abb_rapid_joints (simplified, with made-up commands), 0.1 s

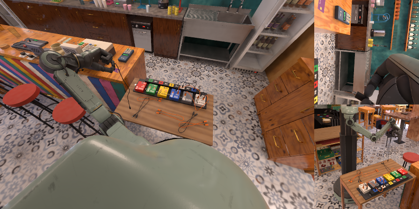R joints -86 49 92 -73 -106 -22, 346 545 435, 62 -55 -57, 71 70 10, 0, tips 23 41 129, 25 67 130, 8 54 78, -13 51 69. Torso joints 669. Base. Head 38 57. Camera 86 43 817, 44 34 -84, 61 -79 0
MoveAbsJ [-85.6,49.3,92.0,-72.5,-105.9,-22.3], v10, fine, tool0;
g_MoveTo 0.0;
Set_thumb [22.8,41.3,128.7];
Set_index [25.1,66.6,130.3];
Set_middle [8.1,53.6,77.9];
Set_ring [-13.4,51.1,69.4];
Set_torso [669.3];
Set_base [0.0,0.0,0.0];
Set_head [37.5,56.6];

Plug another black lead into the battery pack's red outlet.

Set_thumb [22.9,45.1,126.8];
Set_index [25.7,63.6,128.4];
Set_middle [8.1,53.7,77.1];
Set_ring [-13.4,51.1,69.5];
Set_head [37.4,56.6];
